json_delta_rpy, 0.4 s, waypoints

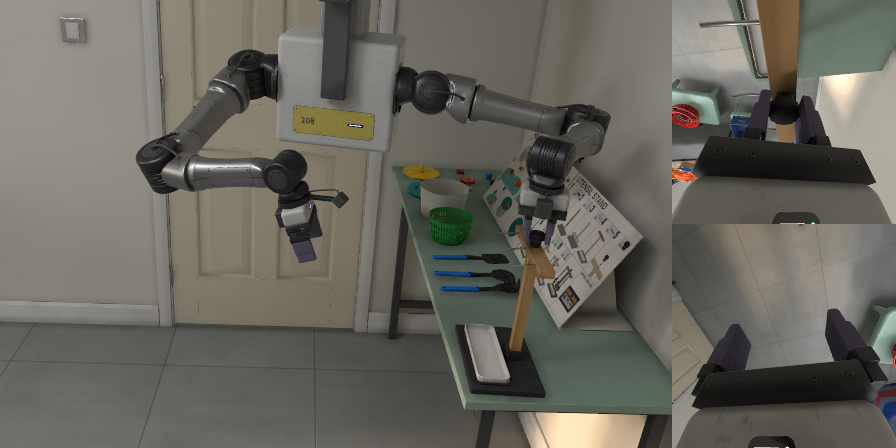R 454 29 263, -8 32 -94, 99 9 -6, 94. L 392 501 325, 0 0 -100, 7 100 0, 32. Base. Camera 1767 297 932, -90 -15 -42, -19 98 6

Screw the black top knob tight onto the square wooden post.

{"right": {"position": {"x": -0.1, "y": -0.1, "z": -0.1}}, "left": {"position": {"x": 0.0, "y": 0.2, "z": -1.0}, "rotation": {"roll": 0.4, "pitch": -0.1, "yaw": 0.2}, "grip": 0.47}}
